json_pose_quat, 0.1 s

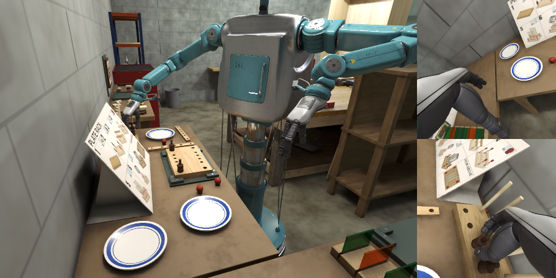R 440 -457 85, 0 0 -100, 98 18 0, 35, tips 15 22 124, 24 71 126, 7 72 125. L 401 369 243, 0 0 -100, -100 0 0, 96, tips 15 12 123, 21 -106 124, 4 -106 125. Base. Camera 1000 613 516, -67 -63 -39, -69 72 1
{"right": {"position": [0.440, -0.457, 0.085], "rotation": [0.000, 0.641, 0.767, 0.001], "gripper": 0.035, "thumb": [0.015, 0.022, 0.124], "index": [0.024, 0.071, 0.126], "middle": [0.007, 0.072, 0.125]}, "left": {"position": [0.401, 0.369, 0.243], "rotation": [0.000, 0.707, -0.707, 0.000], "gripper": 0.096, "thumb": [0.015, 0.012, 0.123], "index": [0.021, -0.106, 0.124], "middle": [0.004, -0.106, 0.125]}, "base": [0.000, 0.000, 0.000]}

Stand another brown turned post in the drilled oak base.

{"right": {"position": [0.439, -0.457, 0.068], "rotation": [0.002, 0.642, 0.767, 0.000], "gripper": 0.034, "index": [0.024, 0.072, 0.126]}}
